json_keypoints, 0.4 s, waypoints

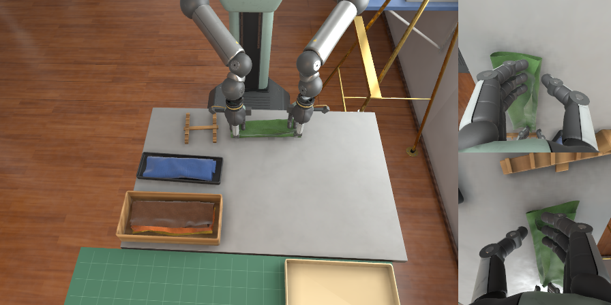R 676 -27 816, 2 4 -100, -100 -1 -2, 22, tips 0 -20 145, 23 19 147, 0 19 146, -23 19 146. L 660 198 818, 2 -7 -100, 100 2 2, 21, tips 0 20 145, 23 -19 147, 0 -19 146, -23 -18 147. Base. Camera 1451 35 1870, -54 -7 -84, -7 100 -4
{"right": {"points": [673.9, -31.6, 935.7, 696.7, -26.3, 816.2, 655.0, -26.9, 815.5], "thumb": [0.0, -20.5, 145.0], "index": [23.0, 19.0, 146.6], "middle": [0.0, 18.9, 146.4], "ring": [-23.0, 18.9, 146.4]}, "left": {"points": [657.0, 206.9, 938.0, 680.5, 198.9, 818.8, 639.2, 198.0, 817.8], "thumb": [0.0, 20.2, 145.0], "index": [23.0, -18.5, 146.5], "middle": [0.0, -18.9, 146.5], "ring": [-23.0, -18.3, 146.6]}, "base": [0.0, 0.0, 0.000]}

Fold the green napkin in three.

{"right": {"points": [677.2, -31.4, 936.1, 709.4, -26.5, 817.5, 656.0, -27.4, 815.1], "thumb": [0.0, -27.8, 145.0], "index": [23.0, 25.7, 146.7], "middle": [0.0, 25.9, 146.4], "ring": [-23.0, 25.6, 146.4]}, "left": {"points": [659.2, 205.5, 938.6, 692.2, 199.3, 820.4, 640.1, 198.3, 817.5], "thumb": [0.0, 27.0, 145.1], "index": [23.0, -25.8, 146.6], "middle": [0.0, -25.5, 146.5], "ring": [-23.0, -25.6, 146.6]}, "base": [-0.4, 0.2, 0.000]}
